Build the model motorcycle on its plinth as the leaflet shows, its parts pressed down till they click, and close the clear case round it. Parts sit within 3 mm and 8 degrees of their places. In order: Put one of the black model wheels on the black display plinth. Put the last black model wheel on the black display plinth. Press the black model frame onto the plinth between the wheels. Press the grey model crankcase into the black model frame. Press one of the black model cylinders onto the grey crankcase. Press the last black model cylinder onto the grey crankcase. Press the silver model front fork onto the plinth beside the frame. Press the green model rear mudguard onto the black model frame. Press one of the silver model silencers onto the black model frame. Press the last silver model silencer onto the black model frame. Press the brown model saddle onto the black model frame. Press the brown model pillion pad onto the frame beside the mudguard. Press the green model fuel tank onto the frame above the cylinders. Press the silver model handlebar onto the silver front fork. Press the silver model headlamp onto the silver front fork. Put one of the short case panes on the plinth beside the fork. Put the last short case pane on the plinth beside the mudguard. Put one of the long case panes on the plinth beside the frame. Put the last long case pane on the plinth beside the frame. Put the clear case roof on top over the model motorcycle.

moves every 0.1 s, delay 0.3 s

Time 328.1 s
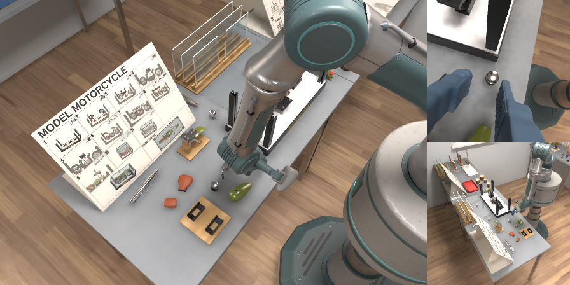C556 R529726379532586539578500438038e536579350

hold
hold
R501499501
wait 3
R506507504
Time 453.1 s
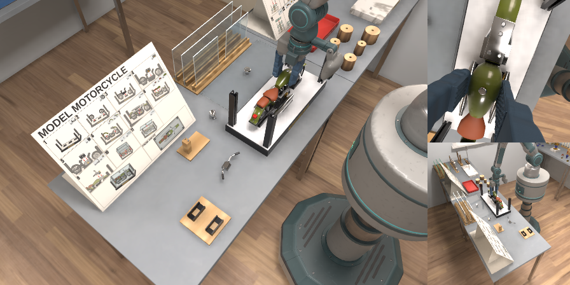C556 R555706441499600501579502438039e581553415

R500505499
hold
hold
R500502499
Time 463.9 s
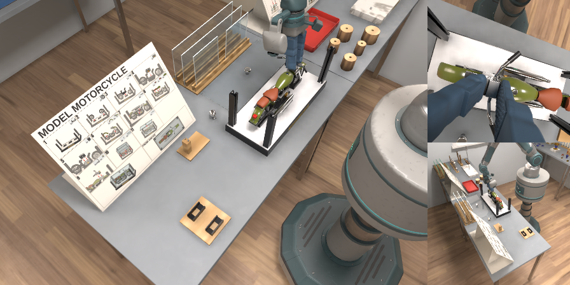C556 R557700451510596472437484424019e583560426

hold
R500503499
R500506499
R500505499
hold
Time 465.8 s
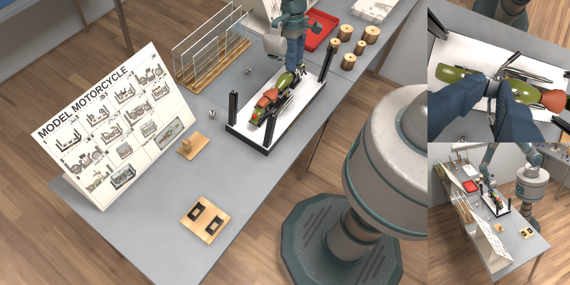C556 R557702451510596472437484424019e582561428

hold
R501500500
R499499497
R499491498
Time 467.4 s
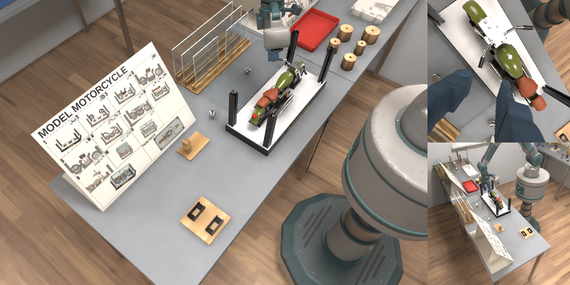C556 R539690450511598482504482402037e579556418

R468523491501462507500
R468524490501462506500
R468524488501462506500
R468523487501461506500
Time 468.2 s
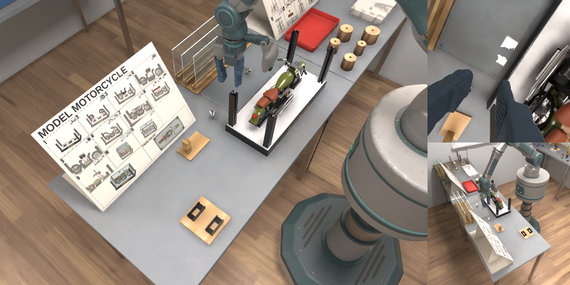C556 R511709442506600495594493466037e559570414

R479524487501473504500
R488525492501483503500
R496522497500493502500
R500513499
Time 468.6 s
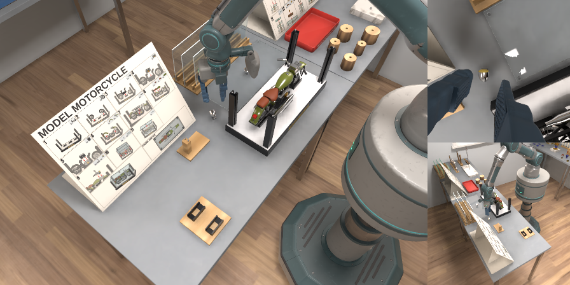C556 R498719435502600499598498518037e550578409

hold
R501498500
hold
hold
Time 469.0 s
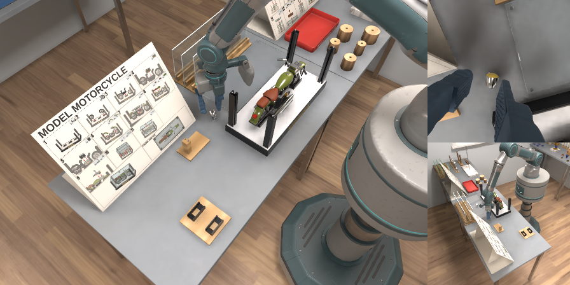C556 R496727434500600500596500529037e546585409

hold
hold
R502498501
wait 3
R501508501500493500500
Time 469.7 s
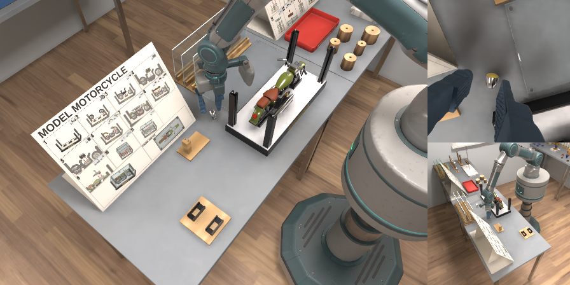C556 R496727434500600500596500529037e546585409

R502517502500487500500
R502522502500490500500
R501519501
R499513499
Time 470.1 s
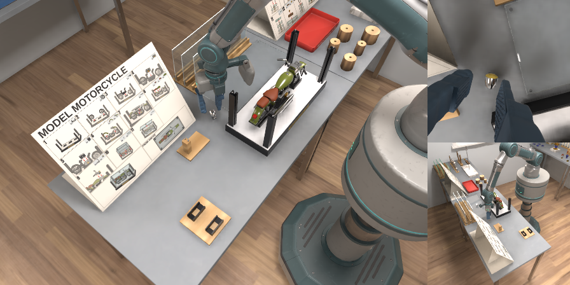C556 R496728434500600500595500532037e546586410

R497505498
hold
hold
hold
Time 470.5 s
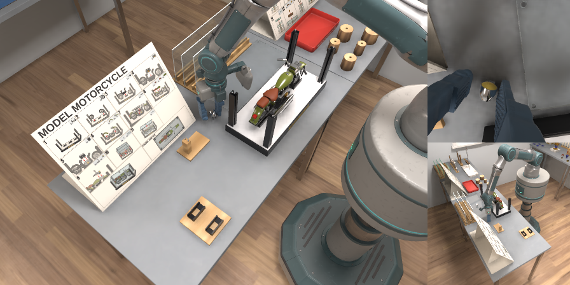C556 R496736435500600500591500541037e543593411

R501499500500500500473
hold
hold
hold
hold
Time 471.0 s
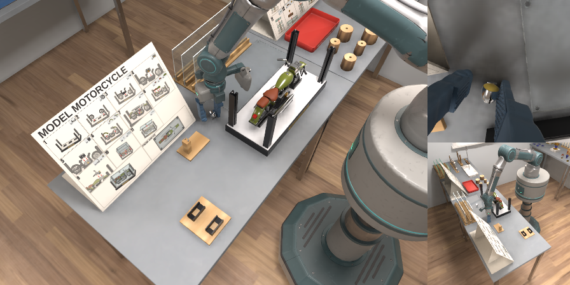C556 R495737435500600500591500541037e543593411

hold
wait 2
R501485500
R501471500
R505456501500502500500
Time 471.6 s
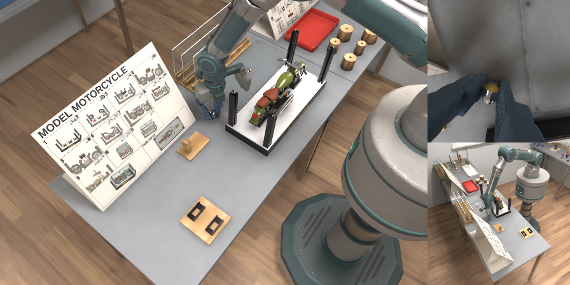C556 R495737435500600500591500541021e543594411

R511449503500504500500
R519453506500508500500
R527464508500512499500
R536472512499516499500
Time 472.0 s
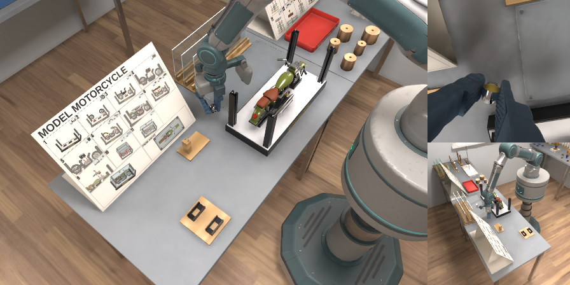C556 R496726435500600500592500540021e546585410

R543473515499519500500
R548471516500521500500
R550468515500522499500
R550468515500522499500
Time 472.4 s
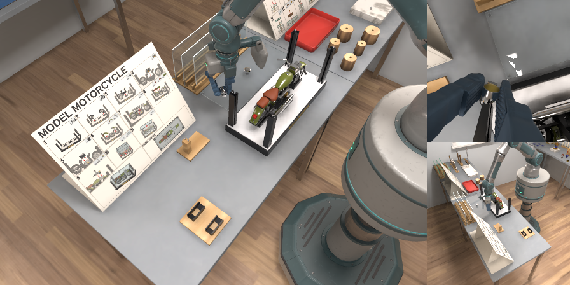C556 R506710438500600500597500524021e557570410

R550469516500522499500
R552473517499523499500
R554478517499524499500
R555485518500525499500
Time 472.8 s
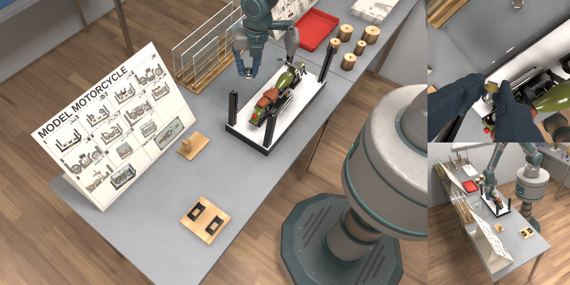C556 R527697445499600500600501492021e572556411

R554491517500524499500
R546497514500520499500
R534503510500515499500
R520511506500509499500
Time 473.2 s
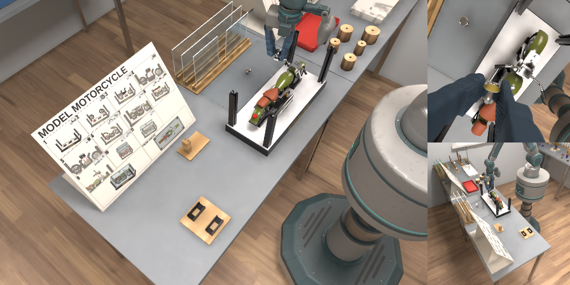C556 R550688452498600499590501457021e589547412

R509517502500504499500
R503512500
hold
R500498498501500500500
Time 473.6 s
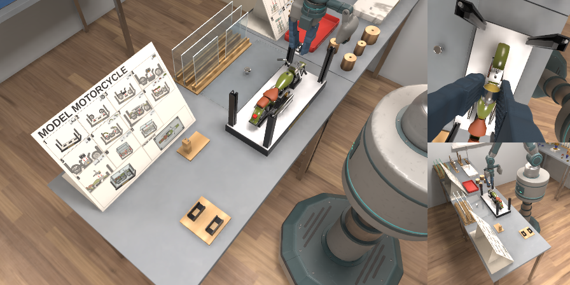C556 R565690457498600499578501438021e596546415

hold
R500499499
hold
hold
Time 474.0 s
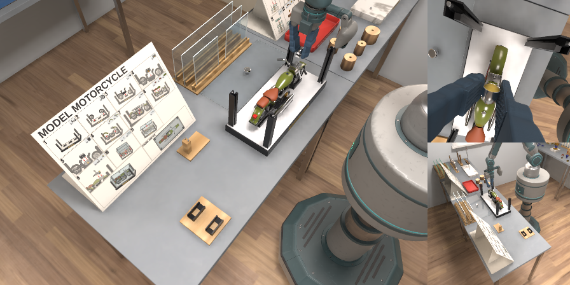C556 R566693458499600500577501437021e594548417

hold
R500499498
hold
hold
hold
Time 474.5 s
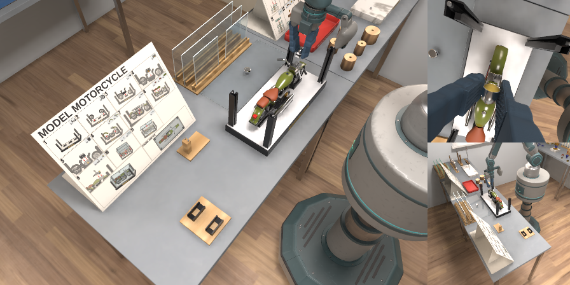C556 R565693458499600500578501437021e594548417

R502510499
R502520499499500499500
R501519500
R501512500
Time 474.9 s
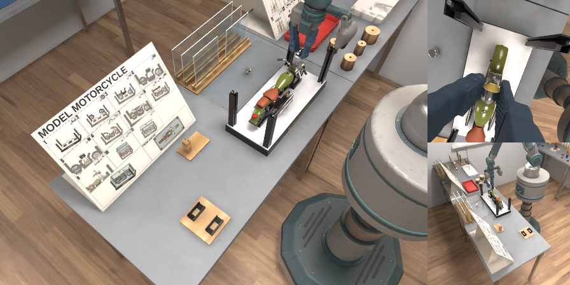C556 R565693458499600500578501437021e594548417

R501505498501500500500
hold
hold
R501496498
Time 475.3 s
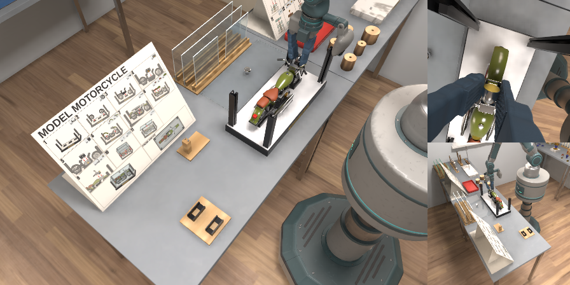C556 R566700458500600499578499437021e591552422

R501492498
R500492499
hold
R500498499
